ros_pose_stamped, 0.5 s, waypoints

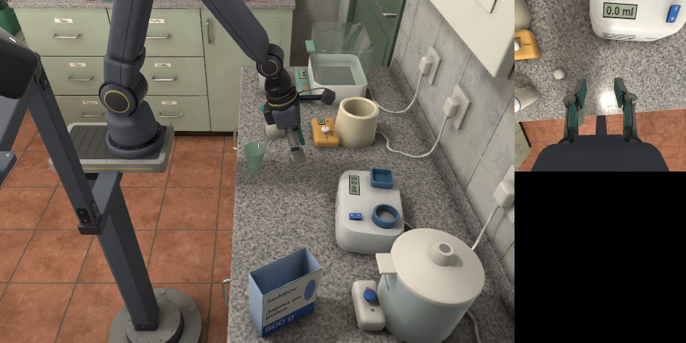R 492 -39 143, 31 -3 -95, -6 -100 1, 47. Camera 391 -760 743, 1 73 -68, 100 0 1
pose: {position: {x: 0.4920, y: -0.0392, z: 0.1430}, orientation: {x: 0.987, y: -0.027, z: 0.159, w: 0.010}}
gripper: {position: 0.0469}

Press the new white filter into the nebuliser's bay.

pose: {position: {x: 0.5098, y: 0.0867, z: 0.0735}, orientation: {x: 0.983, y: 0.105, z: 0.153, w: -0.015}}
